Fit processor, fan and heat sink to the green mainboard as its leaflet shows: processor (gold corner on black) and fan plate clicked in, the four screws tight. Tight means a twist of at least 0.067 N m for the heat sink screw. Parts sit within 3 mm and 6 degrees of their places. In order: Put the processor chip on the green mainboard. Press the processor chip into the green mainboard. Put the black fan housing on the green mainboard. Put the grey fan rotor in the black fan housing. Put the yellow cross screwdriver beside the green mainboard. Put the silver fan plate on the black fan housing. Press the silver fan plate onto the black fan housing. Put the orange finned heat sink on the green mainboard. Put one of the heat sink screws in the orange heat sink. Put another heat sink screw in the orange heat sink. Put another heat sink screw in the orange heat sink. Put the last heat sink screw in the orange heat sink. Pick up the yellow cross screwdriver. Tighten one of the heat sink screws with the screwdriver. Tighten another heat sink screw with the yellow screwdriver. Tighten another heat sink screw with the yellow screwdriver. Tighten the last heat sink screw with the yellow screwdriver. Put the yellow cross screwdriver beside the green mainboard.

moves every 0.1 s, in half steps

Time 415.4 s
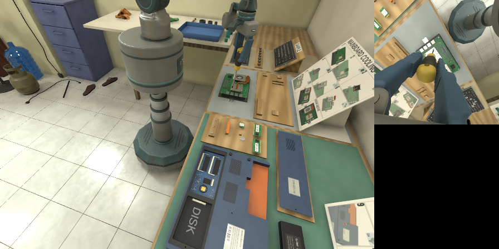C546 R558593441499600501455499589032e505456472

R489496491500374500500
R493498489500374500500
R495498490498382499500
R497498493498422499500
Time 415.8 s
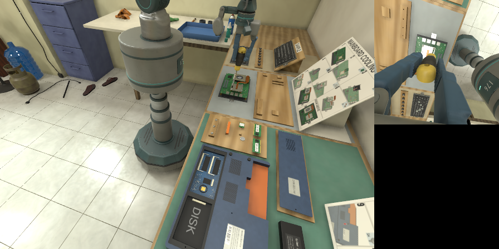C546 R557593439500600501404500527032e505456470

hold
R499496502
R499496502500500500500
R499496502500498500500
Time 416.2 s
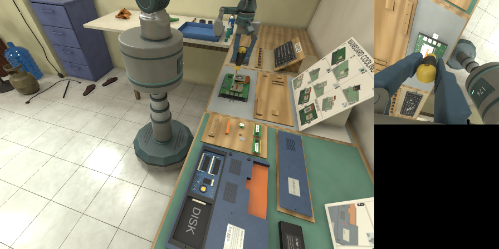C546 R557593439500600500402499521032e505456470

hold
hold
R498502503
R499506502
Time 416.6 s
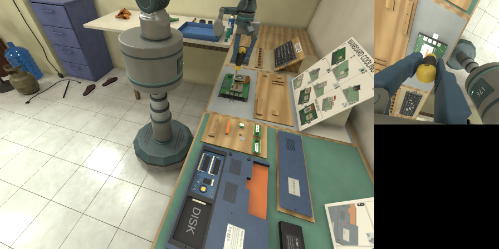C546 R557593439500600500402499520032e505456470

R499508502
R499506502500508500500
R498508508498548499500
R499508513498594499500
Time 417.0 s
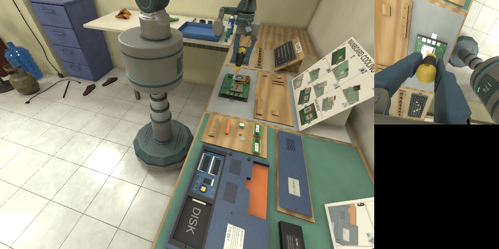C546 R557593439500600500408500539032e505456470

R502508515500622500500
R506508513501626498500
R507508511501626498500
R508508510501628498500
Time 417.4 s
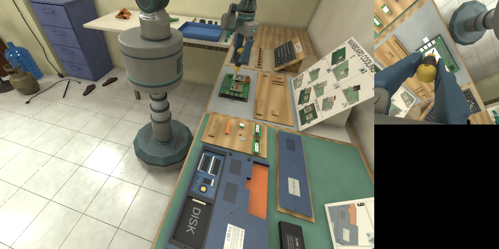C546 R559593442500600500470500596032e506456471

R510508506501628498500
R511506505503628499500
R511506502503628499500
R510506499503628499500
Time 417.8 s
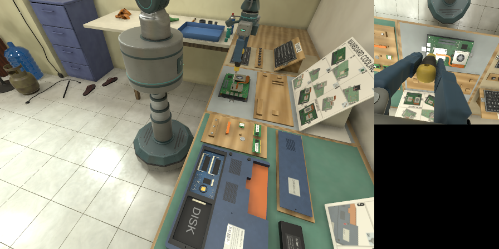C546 R562593442499600500555501584032e507457472

R507506497501628498500
R508506495501628498500
R504506493501628498500
R503506490502626497500
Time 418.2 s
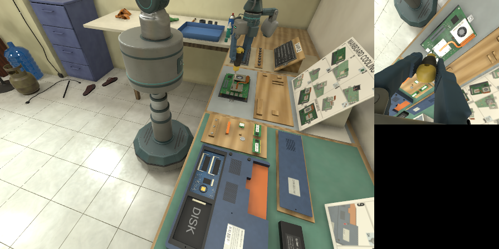C546 R564594440499600499599501511032e509458471

R499506490502626497500
R497506489501628498500
R493506489501628498500
R490506489501628498500
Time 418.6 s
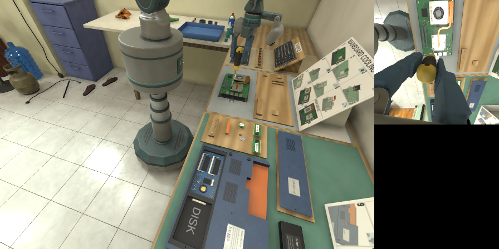C546 R563594437500600500573501431032e509458469

R486506492501628498500
R487506494500628500500
R485506498500628500500
R483506501500620500500
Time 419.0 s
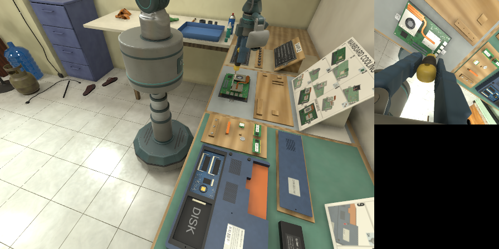C546 R561594435500600500494500400032e508458468

R486502503500580500500
R493496503502526501500
R502494504502458501500
R509494505500408500500
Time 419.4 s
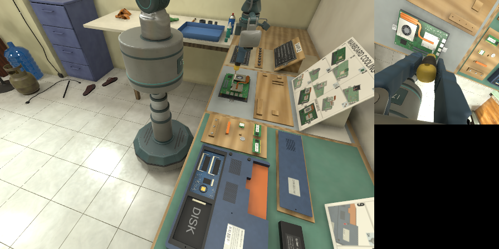C546 R561593436500600501490501400032e507458469

R509496508500380500500
R510496511500376500500
R507496511500374500500
R506496513501374498500
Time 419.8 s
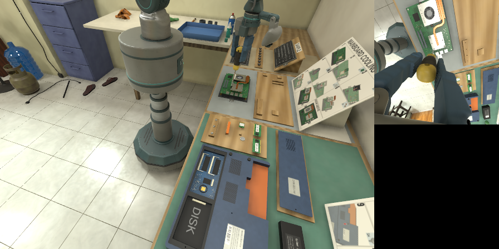C546 R563593437499600500569501428032e508458469

R503498514501374498500
R501498514501376498500
R497498517500374500500
R495496516500374500500
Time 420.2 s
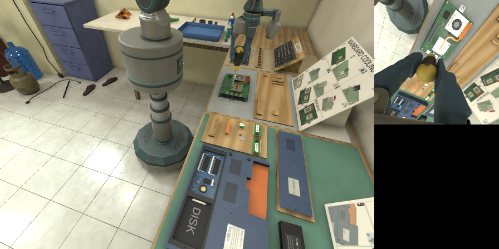C546 R563593440500600501600500507032e508458470

R492496514500374500500
R488496512500374500500
R487498511500374500500
R486498508500374500500
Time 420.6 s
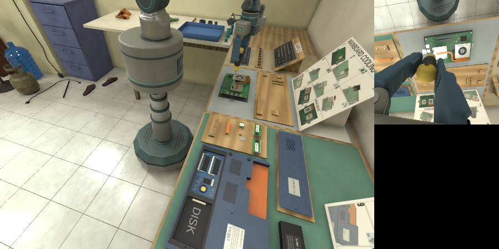C546 R562593442500600500559500581032e507457472

R485498505500374500500
R485496502500374500500
R485496498500374500500
R485496493500374500500
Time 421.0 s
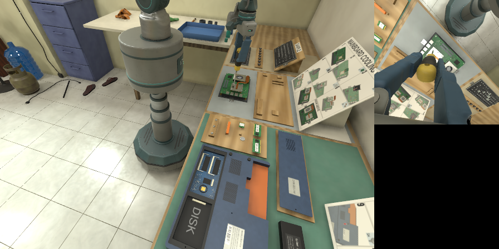C546 R559593442500600501476499597032e505456472

R488498493499374502500
R489498491497374501500
R492498490498374499500
R495496490500382500500
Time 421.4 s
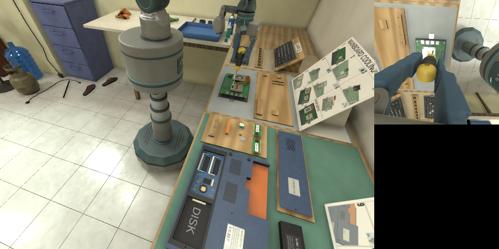C546 R557593440500600501410500544032e505456471

R497496493500422500500
R499498497498466499500
hold
hold
